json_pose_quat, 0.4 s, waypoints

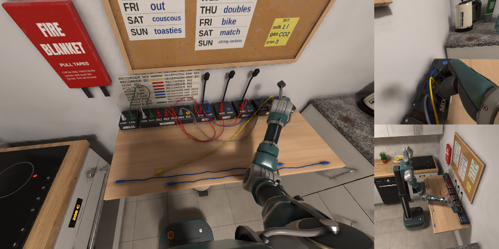R 651 -559 1002, 78 0 -63, 0 -100 0, 0, tips 15 36 124, 17 57 126, 6 45 63, -10 43 56, -22 42 51. Base. Head -7 52. Camera 129 -14 1527, 62 -7 -79, -12 -99 0
{"arm": {"position": [0.651, -0.559, 1.002], "rotation": [0.000, -0.903, -0.002, -0.429], "gripper": 0.000, "thumb": [0.015, 0.036, 0.124], "index": [0.017, 0.057, 0.126], "middle": [0.006, 0.045, 0.063], "ring": [-0.010, 0.043, 0.056], "little": [-0.022, 0.042, 0.051]}, "base": [0.000, 0.000, 0.000], "head": [-0.121, 0.900]}

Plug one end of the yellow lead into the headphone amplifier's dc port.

{"arm": {"position": [0.651, -0.558, 0.996], "rotation": [0.000, -0.901, -0.002, -0.433], "thumb": [0.018, 0.052, 0.118], "index": [0.019, 0.041, 0.120], "little": [-0.021, 0.041, 0.052]}}
